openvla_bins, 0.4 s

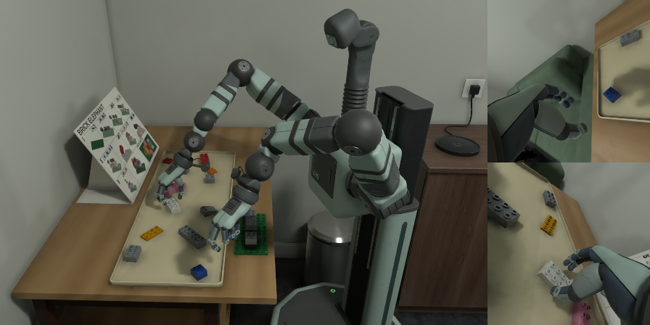R -232 116 1386, 1 88 48, -87 24 -43, 42, tips 12 12 105, 20 66 105, 5 67 105, -8 34 55. L -44 191 1047, 0 88 48, 75 -32 59, 42, tips 13 -12 104, 20 -66 105, 6 -67 105, -8 -34 55. Base. Camera 1586, 0 -88 -48

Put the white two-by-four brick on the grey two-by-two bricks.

128 139 133 128 128 128 103 128 132 128 128 124 128 128 124 128 128 128 128 128 128 128 128 128 128 136 128 128 128 128 128 128 128 128 128 128 128 128 128 128 128
